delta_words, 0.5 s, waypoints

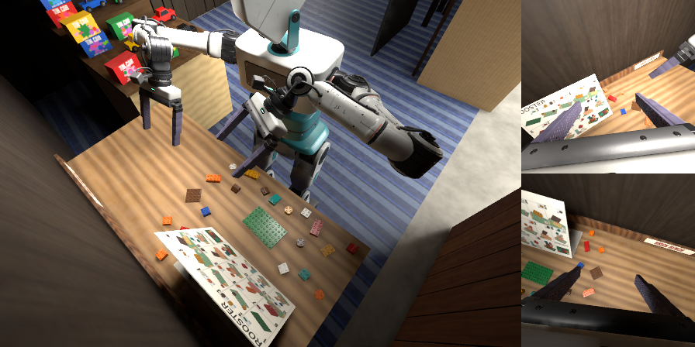R -358 603 556, -24 90 -37, -83 0 55, 128. L -109 529 406, -72 63 -30, -38 0 92, 128. Base. Camera 938, -4 84 54, 100 4 0

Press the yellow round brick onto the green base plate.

R left 1 up 1 away 1 tipaway 0 L left 1 away 1 tipaway 0 B530503610
